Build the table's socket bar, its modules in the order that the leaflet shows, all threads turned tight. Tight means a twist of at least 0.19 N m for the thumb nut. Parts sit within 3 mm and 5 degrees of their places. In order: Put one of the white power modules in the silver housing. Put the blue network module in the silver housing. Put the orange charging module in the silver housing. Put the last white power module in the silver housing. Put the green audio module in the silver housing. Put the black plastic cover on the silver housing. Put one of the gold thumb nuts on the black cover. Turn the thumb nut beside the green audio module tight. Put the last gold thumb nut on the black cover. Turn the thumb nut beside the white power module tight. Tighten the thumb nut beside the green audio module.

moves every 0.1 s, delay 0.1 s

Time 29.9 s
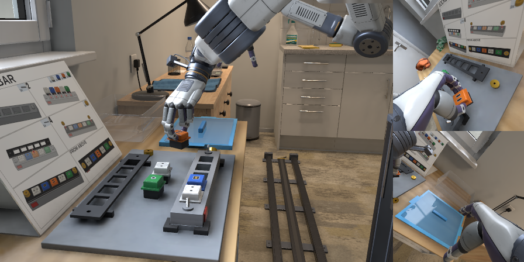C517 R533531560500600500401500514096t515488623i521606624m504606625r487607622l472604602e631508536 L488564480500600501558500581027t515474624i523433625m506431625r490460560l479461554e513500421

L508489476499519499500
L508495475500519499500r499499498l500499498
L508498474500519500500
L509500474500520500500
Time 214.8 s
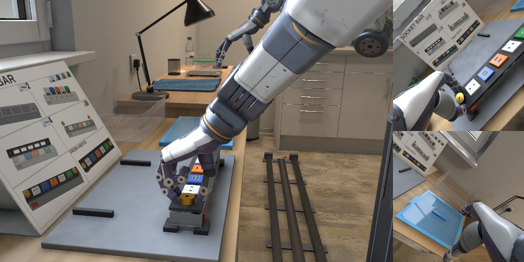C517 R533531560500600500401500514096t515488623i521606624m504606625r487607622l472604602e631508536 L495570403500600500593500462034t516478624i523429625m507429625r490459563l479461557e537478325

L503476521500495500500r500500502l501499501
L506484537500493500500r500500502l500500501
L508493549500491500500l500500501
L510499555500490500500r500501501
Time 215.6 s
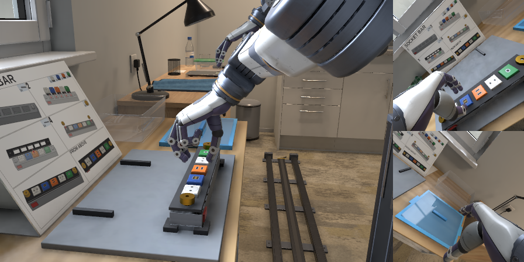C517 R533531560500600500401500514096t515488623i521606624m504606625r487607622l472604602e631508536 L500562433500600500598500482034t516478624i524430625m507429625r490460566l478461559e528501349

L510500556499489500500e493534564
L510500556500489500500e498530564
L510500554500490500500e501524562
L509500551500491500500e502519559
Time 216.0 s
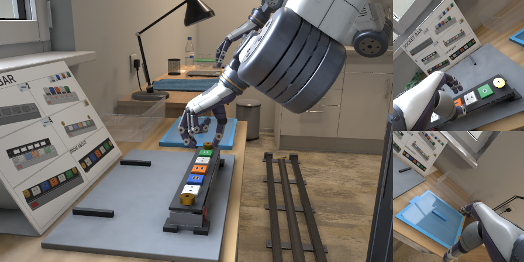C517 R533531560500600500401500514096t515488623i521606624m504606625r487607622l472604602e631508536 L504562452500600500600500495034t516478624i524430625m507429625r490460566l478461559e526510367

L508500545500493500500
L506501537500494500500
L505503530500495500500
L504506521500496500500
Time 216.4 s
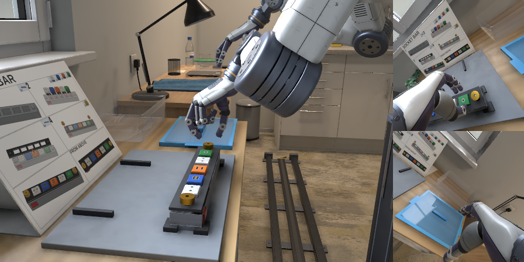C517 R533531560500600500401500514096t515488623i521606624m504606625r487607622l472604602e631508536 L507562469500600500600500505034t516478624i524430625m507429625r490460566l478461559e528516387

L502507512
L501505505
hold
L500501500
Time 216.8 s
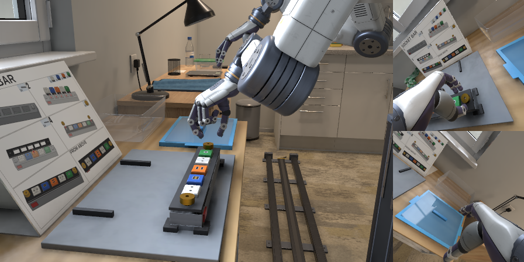C517 R533531560500600500401500514096t515488623i521606624m504606625r487607622l472604602e631508536 L508564475500600500600500509034t516478624i524430625m507429625r490460566l478461559e530518394

hold
hold
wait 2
L499508501500499500500
L498516501
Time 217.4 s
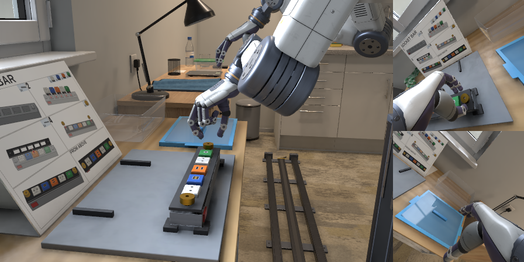C517 R533531560500600500401500514096t515488623i521606624m504606625r487607622l472604602e631508536 L508564475500600500600500509034t516478624i524430625m507429625r490460566l478461559e530518394

L498519501e502501502
L499516501e500500501
L499509501
L500504500
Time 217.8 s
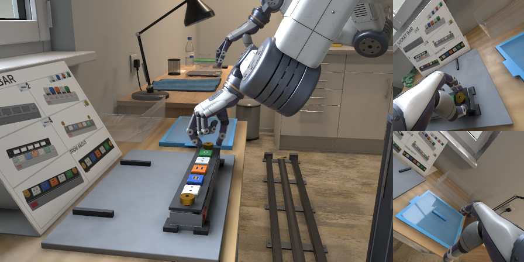C517 R533531560500600500401500514096t515488623i521606624m504606625r487607622l472604602e631508536 L507571476500600500600500510034t516478624i524430625m507429625r490460566l478461559e530518395

hold
hold
Lt499496500i500505500m500505500
hold
Lt500496500i500505500m500505500
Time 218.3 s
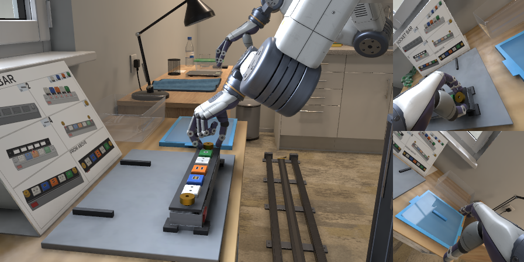C517 R533531560500600500401500514096t515488623i521606624m504606625r487607622l472604602e631508536 L507571476500600500600500510027t515475624i524433625m507432625r490460566l478461559e531518395

Lt500496500i500505500m500505500
Li500505500m499500500
Lt500496500i500503500m500499500
Lt500496500i499500499
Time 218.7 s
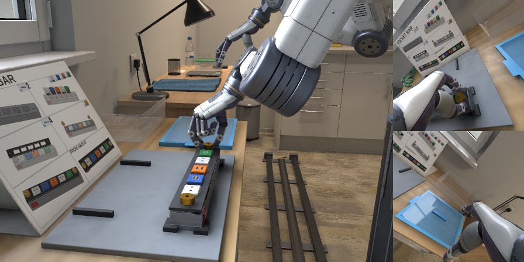C517 R533531560500600500401500514096t515488623i521606624m504606625r487607622l472604602e631508536 L507571476500600500600500510021t515471624i524436626m506433626r490460566l478461559e531518395

Lt500499500
Lt501492498i499508498m500506498r500500499l501500499
Lt501483494i498513496m499510496r500500497l501500497
Lt502478492i498516496m499513495
Lt502477491i497515495r500500497l501500497
L500500500500504500500t502479492i498514496m500511496r500500497l501499497
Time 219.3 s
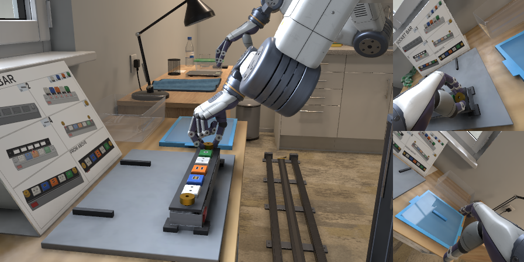C517 R533531560500600500401500514096t515488623i521606624m504606625r487607622l472604602e631508536 L507571476500600500600500510017t515468624i524438625m506435625r490460564l479461557e531518395

L501500500500512500500t502477491i498514495r500500497
L501500499500518500500t501479492r500500497l500500498
L501500500500521500500t501475490i497515494m500512495r500500497l500500498
L500500500500521500500t501473488i496517493m499513494
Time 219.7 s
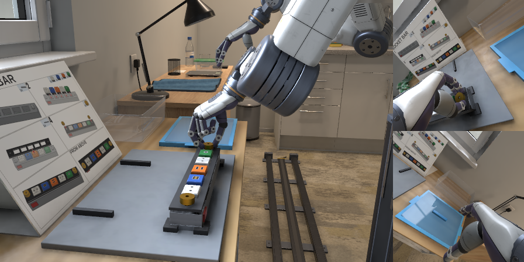C517 R533531560500600500401500514096t515488623i521606624m504606625r487607622l472604602e631508536 L507571476500600500600500498016t517468624i525438626m506435625r490460560l479460554e529517392

L500499500500522500500t501469486i496519493m499514494r500499498l500499498e484488483
L500499500500519500500
L500499500500514500500t499470486l500499499
L500500500501509500500i498520492r499499499
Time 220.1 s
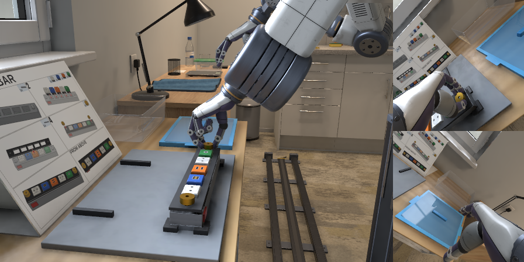C517 R533531560500600500401500514096t515488623i521606624m504606625r487607622l472604602e631508536 L507571476500600499596500471016t518468624i523437626m505437625r491460557l479460552e524513385

L500500501500508500500
L500499501500508500500
L499499500500507500500t497471487i496515494m501514494r500498499l500499500
L499499500501510500500
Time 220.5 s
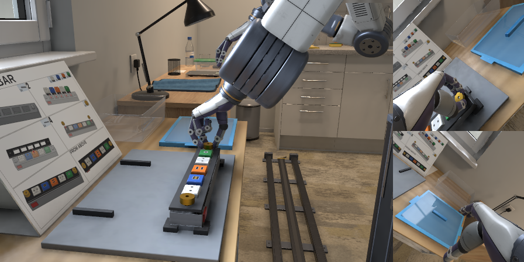C517 R533531560500600500401500514096t515488623i521606624m504606625r487607622l472604602e631508536 L507571476500600499592500460013t519467623i526441625m505436625r490459557l479459551e522512383

L499499500500515500500
L499499500500517500500e485487491
L499499500500514500500t495471487
L499499500500510500500
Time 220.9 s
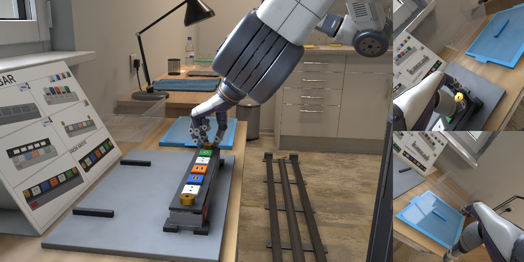C517 R533531560500600500401500514096t515488623i521606624m504606625r487607622l472604602e631508536 L507571476500600500584500446014t519467623i525441625m505436625r490457556l478458551e519509380

L499499500500508500500
L499499500500507500500
L499499500500507500500t493471486
L499499501500508500500
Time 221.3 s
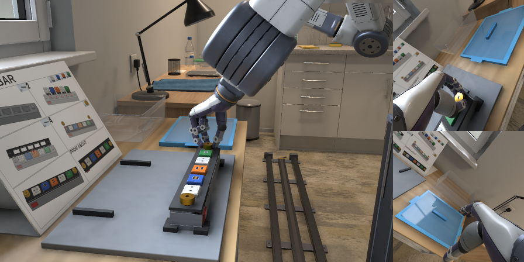C517 R533531560500600500401500514096t515488623i521606624m504606625r487607622l472604602e631508536 L507571476499600500577500436014t519467623i525441625m505436625r490457556l478458551e516506378

L499499501500508500500
L499499501500508500500
L500500500500499500500t492470486
hold
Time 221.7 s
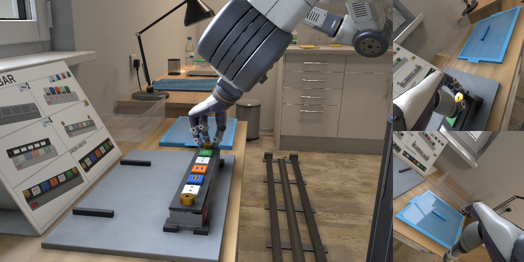C517 R533531560500600500401500514096t515488623i521606624m504606625r487607622l472604602e631508536 L508571476499600500572500430014t519467623i525441625m505436625r490457556l478458551e514505377

hold
Lt491471486
hold
Lt497478492i497511496m500511495
Lt497492498i499504499m500504499
Lt500501500i500499500m500499500
Lt500503500i500497500m500497500
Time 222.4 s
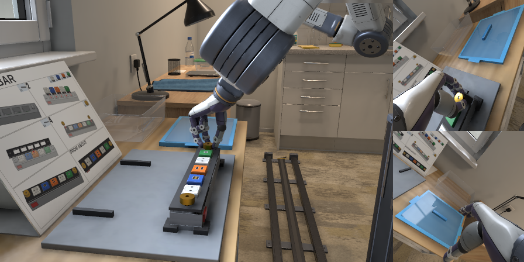C517 R533531560500600500401500514096t515488623i521606624m504606625r487607622l472604602e631508536 L508571476499600500574500433015t519468624i525440625m505436625r490457556l478458551e515506378

Lt499504500i500495500m500495500
Lt497512500i500485500m501488500r500502503l501502502
Lt496513500i499487500m501490500r500502506l501503503
Lt497508500i499492500m501496500r500500505l500501504
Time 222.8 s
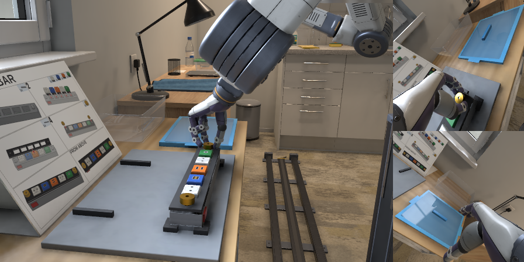C517 R533531560500600500401500514096t515488623i521606624m504606625r487607622l472604602e631508536 L507571476499600500574500433028t518474624i525433625m505429625r490458557l478459552e515505378

Lt498502500i499499500m501501500r500500503l500501503
Lt499499500r500500502
L500499500r500500502l500500502
L500492500r500500502l500500502
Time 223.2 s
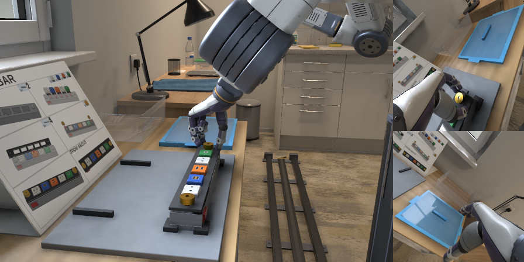C517 R533531560500600500401500514096t515488623i521606624m504606625r487607622l472604602e631508536 L507571476499600500574500432041t515481624i524426625m506425625r490459562l478461556e515505378

L499483500r500500502
L497473501l501500502
L495467501r500501501e487487499
L490462501r500501501e484484500
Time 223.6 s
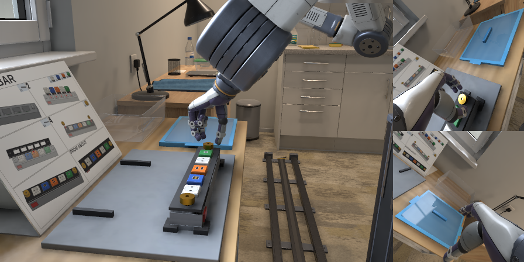C517 R533531560500600500401500514096t515488623i521606624m504606625r487607622l472604602e631508536 L507566476500600500574500432040t515481624i524426625m506425625r490459565l478461558e514504377

L487462502r500501501l500500501e483483500
L485465502e485484501
L485469503
L487475502
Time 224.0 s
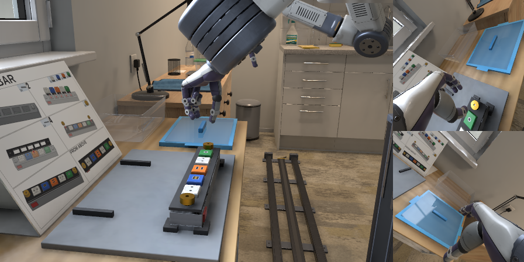C517 R533531560500600500401500514096t515488623i521606624m504606625r487607622l472604602e631508536 L502551476499600500574500432040t515481624i524426625m506425625r490460566l479461559e507497377

L489480502
L494489501
hold
hold
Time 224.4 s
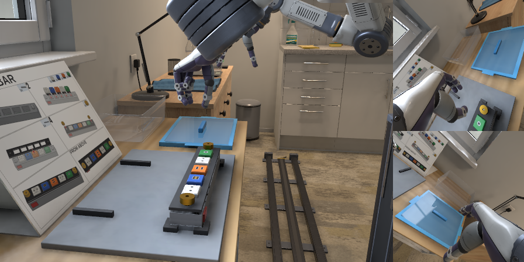C517 R533531560500600500401500514096t515488623i521606624m504606625r487607622l472604602e631508536 L499544477499600500574500432040t515481624i524426625m506425625r490460566l479461560e505494377

hold
hold
hold
hold
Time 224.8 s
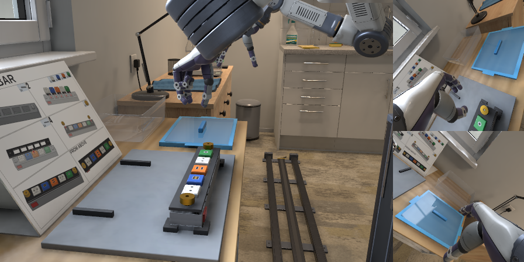C517 R533531560500600500401500514096t515488623i521606624m504606625r487607622l472604602e631508536 L499544477499600500574500432040t515481624i524426625m506425625r490460566l479461560e505494377

hold
hold
hold
